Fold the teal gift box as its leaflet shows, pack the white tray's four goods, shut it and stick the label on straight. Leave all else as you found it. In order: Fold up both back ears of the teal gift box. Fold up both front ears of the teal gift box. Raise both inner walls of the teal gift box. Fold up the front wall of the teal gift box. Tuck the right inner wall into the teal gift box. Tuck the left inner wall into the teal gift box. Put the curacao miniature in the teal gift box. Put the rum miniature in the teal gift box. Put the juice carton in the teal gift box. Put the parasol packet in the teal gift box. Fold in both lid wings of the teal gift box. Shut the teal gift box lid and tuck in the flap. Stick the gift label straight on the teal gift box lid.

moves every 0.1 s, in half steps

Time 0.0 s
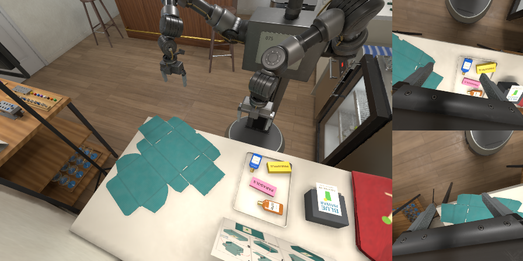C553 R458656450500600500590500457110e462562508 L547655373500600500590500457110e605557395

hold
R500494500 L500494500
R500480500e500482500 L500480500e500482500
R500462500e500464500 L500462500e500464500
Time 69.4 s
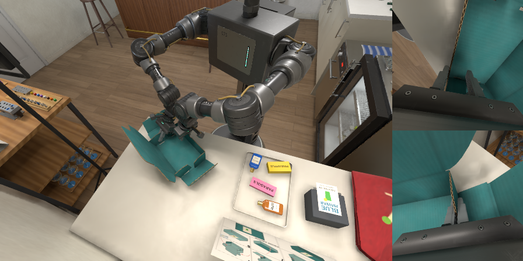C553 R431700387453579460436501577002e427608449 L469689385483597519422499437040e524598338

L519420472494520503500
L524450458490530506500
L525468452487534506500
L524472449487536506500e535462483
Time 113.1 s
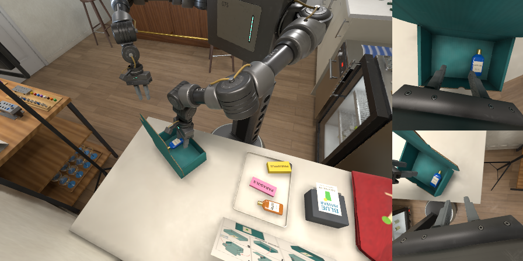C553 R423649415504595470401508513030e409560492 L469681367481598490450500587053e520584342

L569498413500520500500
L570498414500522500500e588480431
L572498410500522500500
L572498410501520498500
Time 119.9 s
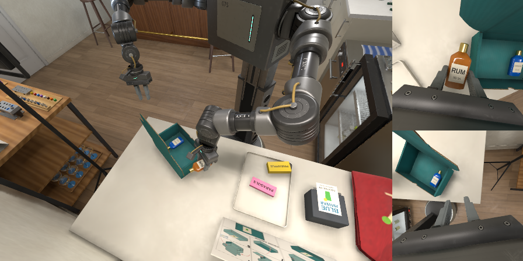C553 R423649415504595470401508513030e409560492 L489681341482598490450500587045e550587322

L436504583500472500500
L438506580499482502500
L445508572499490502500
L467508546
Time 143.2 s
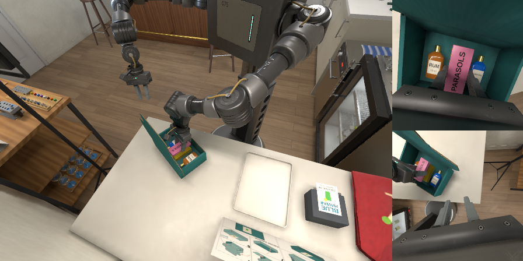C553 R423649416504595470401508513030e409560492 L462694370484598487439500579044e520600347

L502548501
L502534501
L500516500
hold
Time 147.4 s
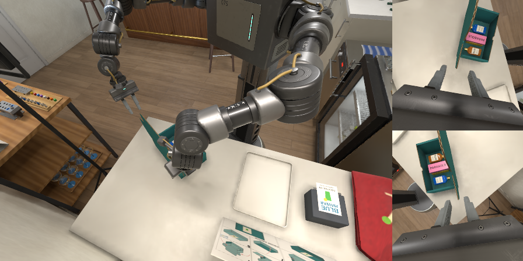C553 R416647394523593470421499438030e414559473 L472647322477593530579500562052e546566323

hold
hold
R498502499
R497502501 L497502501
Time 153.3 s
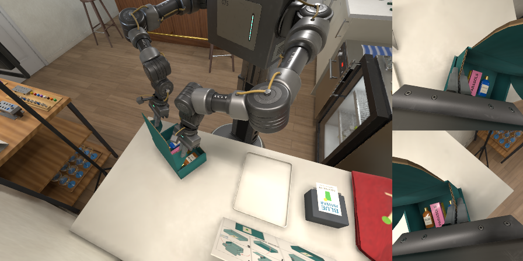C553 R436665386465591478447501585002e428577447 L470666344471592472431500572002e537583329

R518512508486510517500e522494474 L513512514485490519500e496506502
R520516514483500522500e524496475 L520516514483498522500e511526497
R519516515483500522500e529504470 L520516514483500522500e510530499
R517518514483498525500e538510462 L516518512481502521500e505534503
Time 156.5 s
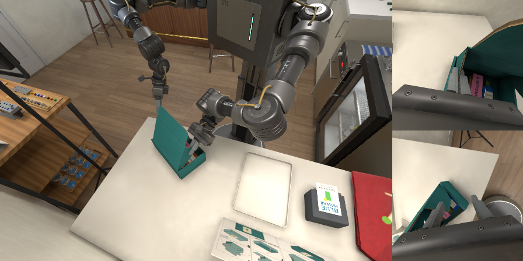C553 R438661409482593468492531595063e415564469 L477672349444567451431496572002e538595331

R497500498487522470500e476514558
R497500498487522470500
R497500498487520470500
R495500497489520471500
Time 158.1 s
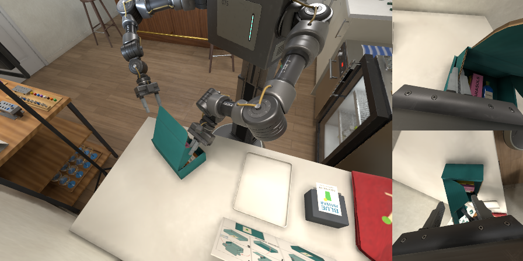C553 R434661406527570434572531563063e408585508 L477672349444567451431496572002e538595331

R506506469472504481500
R511510460467496490500
R515514453464490495500
R516514456464490498500
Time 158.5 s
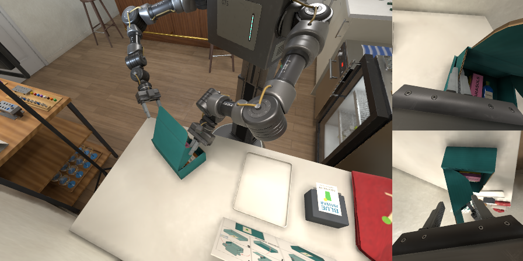C553 R436663398534551421572539557063e410596509 L477672349444567451431496572002e538595331

R511508472475494499500
R506502490
hold
hold
hold
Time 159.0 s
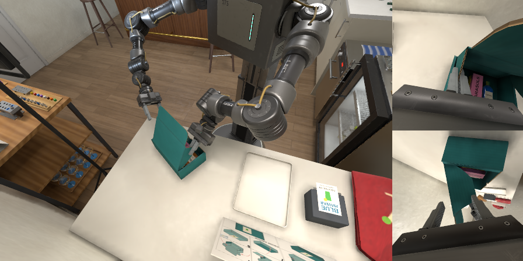C553 R437663395536545418572543555063e411601508 L477672349444567451431496572002e538595331

R506506482490494501500
R512510463480488502500
R521512455476486502500
R527508458476488502500
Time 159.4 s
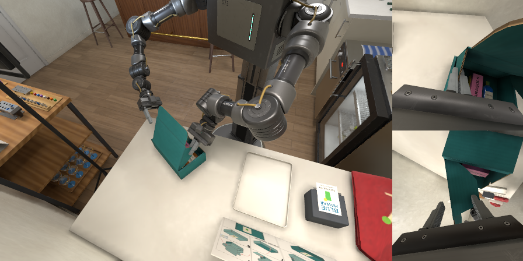C553 R439665390541536416567550554063e413606503 L477672349445567451431496572002e538595331

R532508461477490503500
R530506464480492502500
R518504476486494501500
hold
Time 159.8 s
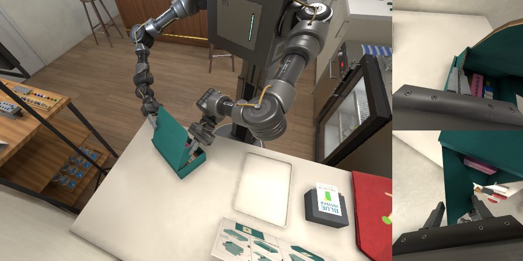C553 R444666383546526415563558551063e417613497 L477672349445567451431496572002e538595331

R501500498
hold
hold
R501500498500500500460 L499498502500500500514
R503502499499500502460 L501498503
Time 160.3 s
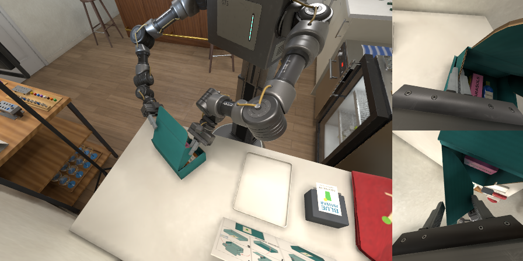C553 R444666383546525415563558551063e417613497 L477672349445567451431496572002e538595331

R502502501499500502460
L502496504
L512484511e477486508
R502500501 L520472525502500501500e435448532
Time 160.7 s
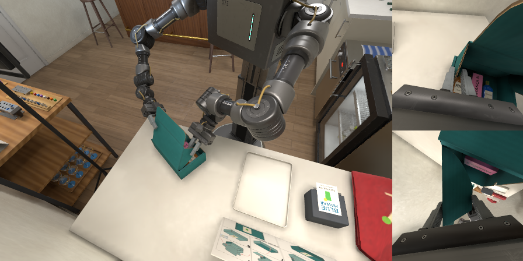C553 R444667383546525415562559551064e417614497 L478671350445567451431496572016e536595332

L524464530e390392563
R501500503500502500460 L528452532501498498500e371358596
R501502503500502500490 L537438535500498496500e380354616
R501502503500500500490e501498498 L536430537505500487500e431364587
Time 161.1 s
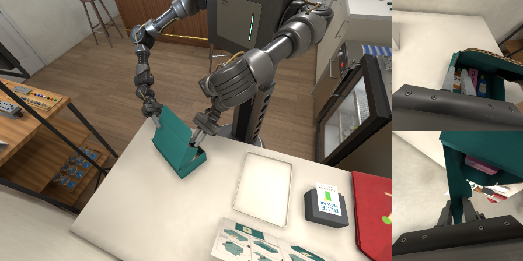C553 R444666383545525414563559551020e417613497 L484662357445568453431495572016e514571348

R502502501500500500480e496500500 L527432537513504477500e504386514
R506508501496500507500 L516438537518508469500e552406461
R511512504488500516500 L505436540522510469500
R519522511480500523500 L492448551521510471500
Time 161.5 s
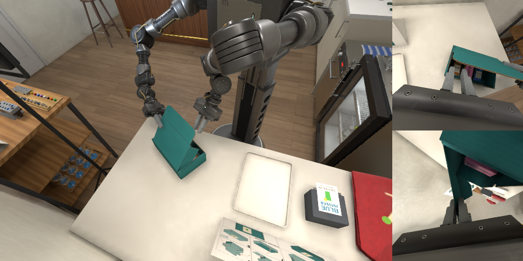C553 R445668384545525414559564549006e417614497 L487649364456582462434499575016e519551346

R519526515475502527500 L474468566520508473500
R518528517475500527500 L454490575518506476500
R514526515478500526500 L446512573515502481500
R512522511482500520500 L443524567512502486500
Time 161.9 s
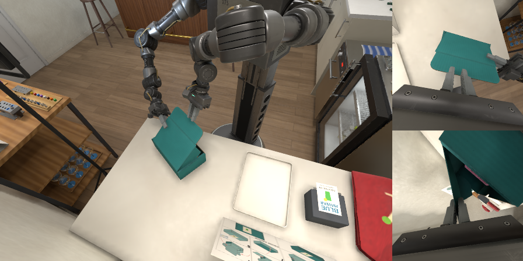C553 R449673387540519410545581537006e420620500 L480646378469592475437500577016e518547349

L443526567511500488500e455522550
R501504503496500502500 L442526568511500488500
R499500502 L442526568510500487500
L455520555508500491500
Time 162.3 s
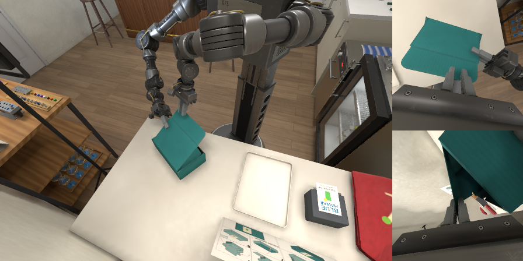C553 R450674387539517410541584534006e420621500 L468652392478596482437500577016e508553360

L477510528505500496500
hold
hold
hold
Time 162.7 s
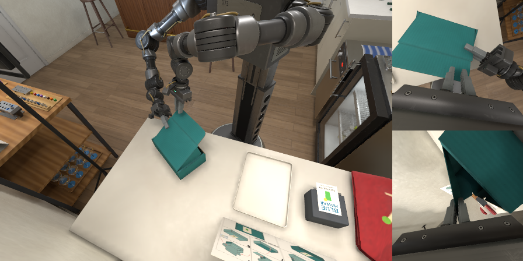C553 R450674387539517410541584534006e420621500 L465653395480597484437500577016e506554363

L512522507500502500500
L523546516500504500500
L527560518500504500500
L522562515
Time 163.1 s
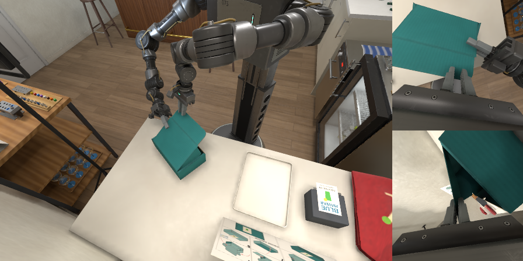C553 R450674387539517410541585534006e420621500 L469660398480597484438500579016e505560363

L512564507
L501568498
L488566489
L477562480e497544501
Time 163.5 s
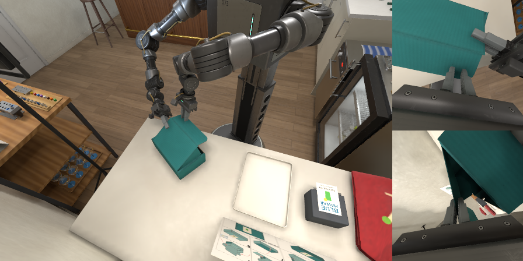C553 R450675387539518409541585534006e421622500 L469673398480597485439500579016e504570364

R502500501497500501500 L471554474
R503504502493500505500 L471548474
R509516505485498514500 L484546484e505548496
R513526510480498523500 L498538496e506552497
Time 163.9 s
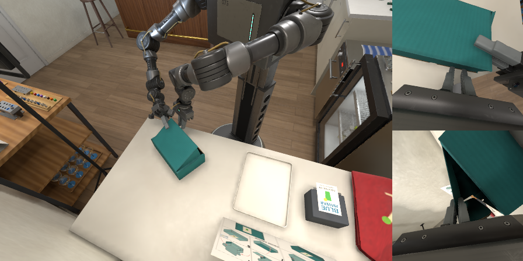C553 R450676387538516409536588530006e422623500 L465683394480597485439500579016e504578364

R515524511482498520500 L515510511499500502500e505526496
R512514507490498510500 L523476516
R507508504494498506500 L512436511
R505508503495500504500 L493416492
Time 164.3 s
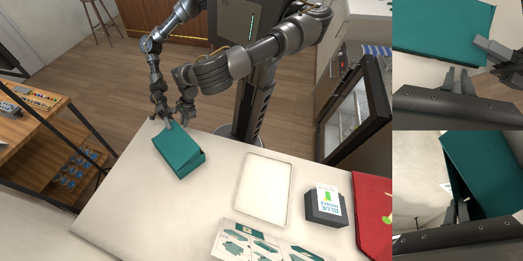C553 R451679389537512408526594523006e424627500 L468679397479597484439500579016e504578362

R505508503495500504500 L478440458
R503508502495500504500 L473480434
L479516440
L488530461
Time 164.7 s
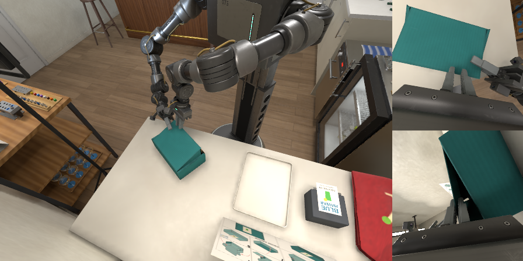C553 R452680389536511407523595520006e425628500 L463673386480597484438500579016e508573357

R502502501 L497524485
hold
L500500500
hold
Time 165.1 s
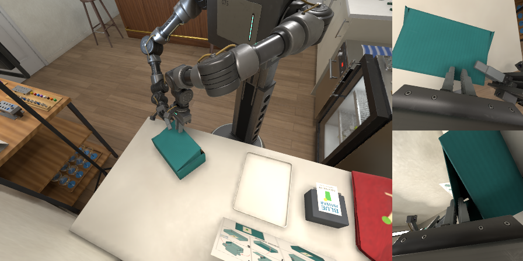C553 R452680389536511407523595520006e425628500 L463676384479597484439500579016e509575356

hold
R500498500498500499511
R500494500
R500492500
R499492502
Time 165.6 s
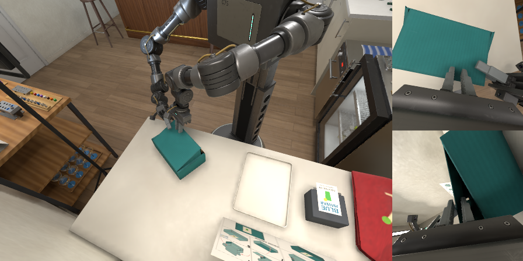C553 R452680389536510407523595520017e425628500 L463676384479597484439500579016e509575356

R491496516
R482496536
R472496553
R469494563e485478547 L502504501
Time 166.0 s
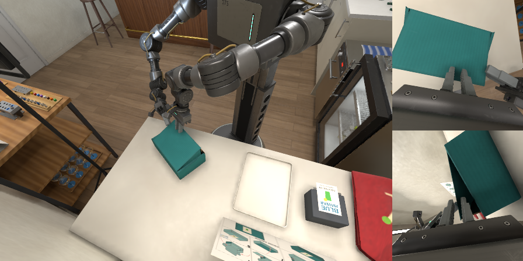C553 R448679397536510407523595519017e423626506 L463676384479597484439500579016e508575356

R465494570 L505518503
R466494571 L509534505
R477498549 L509542505
L507538504
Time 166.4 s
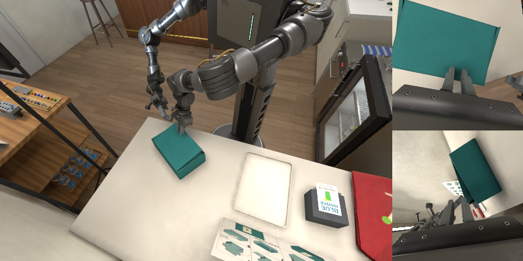C553 R442678408536510407524595519017e421622516 L464682385479597484439500579016e508579356

L505532503
L503528502
L503524502
L502520501e497508505
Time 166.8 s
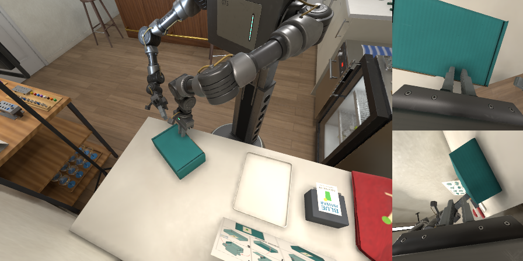C553 R442678408536510407524595519017e421622516 L464688386479597484439500579016e508584357

L502512501e497502505
R500498500 Le499500502
hold
hold
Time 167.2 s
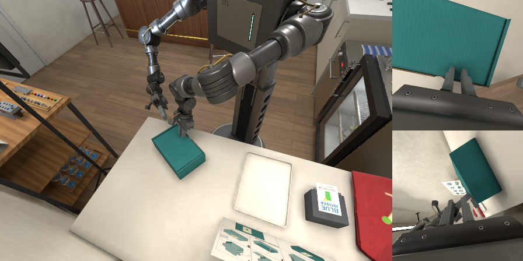C553 R442678408536510407524595519017e421622516 L465689386479597484439500579016e508584358

R500500500500500500513 L500464500500500500512
L504428498
L520416481502494508500
L544434468504486516500
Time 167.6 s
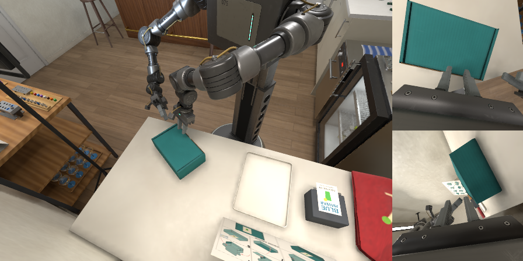C553 R442678408536510407524595519030e421622516 L467676384476596484437497577028e510576354

L563458451506478522500
L574478443507474525500
L578488441507474527500e582500418
R501500498503498502500 L578490441507474527500
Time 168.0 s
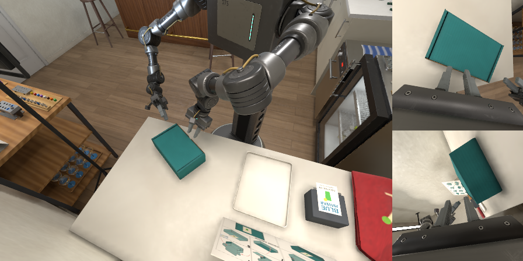C553 R442678408536510407523595520030e421622516 L482671373462591484426481565028e524573337

R502498489512496511500 L580490442507472527500
R500494479520496521500 L586492443507472527500
R500492472525494528500 L593494443507474527500
R500492472529494530500 L599498444507476527500
